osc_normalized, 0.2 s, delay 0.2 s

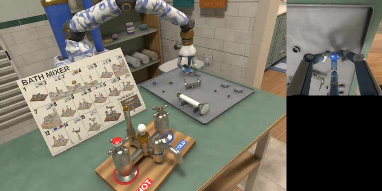R 388 467 45, 0 1 -100, 50 87 1, 20, tips 0 -17 146, 16 10 146, -16 9 147. Base. Camera 1070 -242 498, -74 43 -52, 56 81 -13

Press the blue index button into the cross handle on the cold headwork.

[0.138, -0.199, 0.101, -0.001, -0.002, 0.090, 0.92, 0.000, 0.000, 0.000, 0.000, 0.000, 0.000, 0.000, 0.000, 0.000, 0.000, 0.000, 0.000]
